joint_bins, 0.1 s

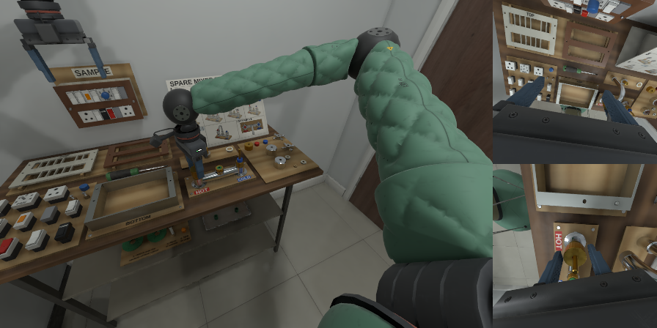R joints 112 37 -107 123 102 -77 -25, 613 -58 916, 0 0 -100, 96 30 0, 48. L joints 122 36 -104 86 -65 98 -132, 828 187 1176, 0 0 -100, 0 -100 0, 110. Torso joints 523. Base. Head -23 38. Camera 142 -33 1294, 72 -31 -62, -39 -92 0

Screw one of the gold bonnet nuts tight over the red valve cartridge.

127 128 129 128 127 127 85 112 128 128 128 128 128 128 128 255 129 128 128 128 128 128
